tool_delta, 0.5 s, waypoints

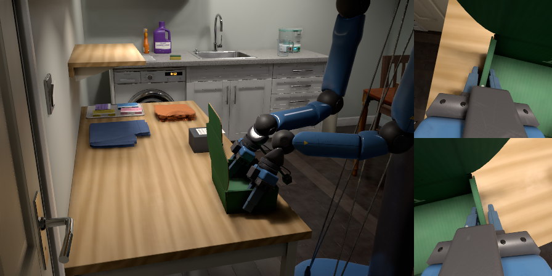R 85 597 1282, -56 83 8, -8 -14 99, 24. L 128 598 1041, -50 82 -27, -26 16 95, 24. Base. Camera 626, 0 34 94, 100 -1 0

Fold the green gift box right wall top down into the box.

R490497518499501500499 L496499508501502500499 B500500500
